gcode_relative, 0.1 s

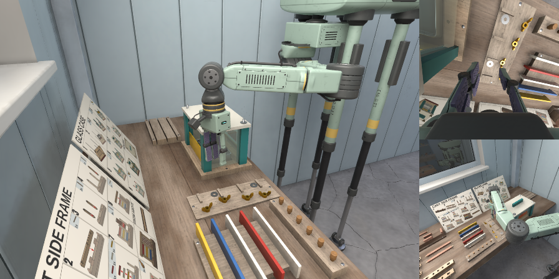R 671 249 853, -3 10 -100, -28 96 10, 41. Base. Camera 921 868 1252, -31 -84 -45, -94 35 -1

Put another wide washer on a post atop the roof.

G91 G1 X5.1 Y4.0 Z-19.5 A0.2 B0.2 C-4.5 S41.4
